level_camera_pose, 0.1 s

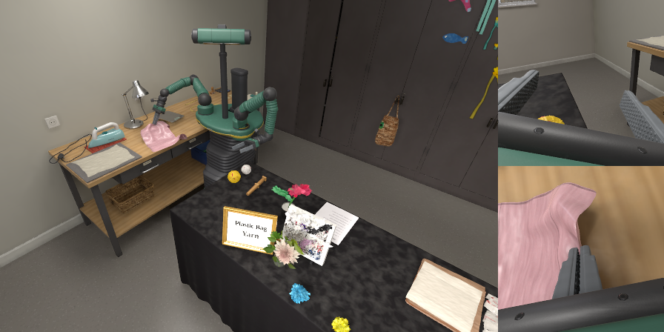R -776 1117 2225, -35 84 -42, -77 1 64, 2. L -66 1074 1745, -84 11 -54, -48 31 82, 110. Base. Camera 1266, 1 57 82, 100 -1 0
R306779806465584458423501564002 L483768686416511446452531582110 B500500500

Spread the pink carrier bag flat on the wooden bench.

R300784808464583457423500564000
